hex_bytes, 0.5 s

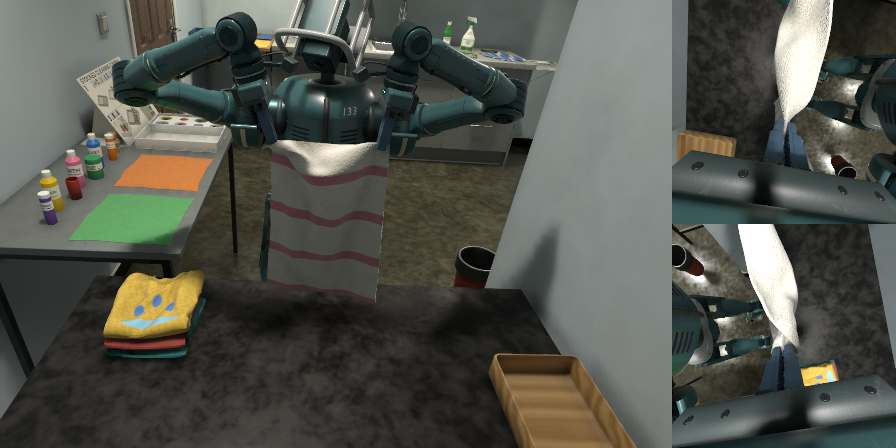R -110 336 885, 31 95 0, 3 0 -100, 4. L 124 335 888, -14 99 -1, -3 1 100, 4. Base. Camera 1540, 4 52 85, 100 -8 0

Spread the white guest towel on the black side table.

800800800800800800FFF800800800800800800FFF800800800
